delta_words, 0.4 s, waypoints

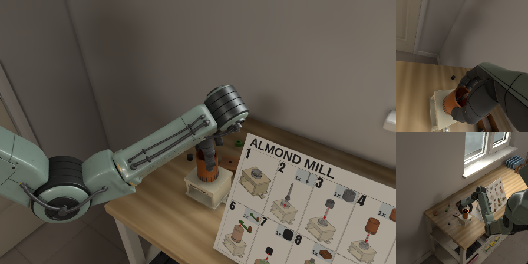R -12 586 636, 0 100 -1, -20 0 98, 50, tips 19 21 148, 31 89 150, 8 91 150, -13 49 76. Camera 727, -4 62 78, 100 6 0

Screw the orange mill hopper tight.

R away 1 cw 38 close 15t503524495i499488497m500488497r500501495
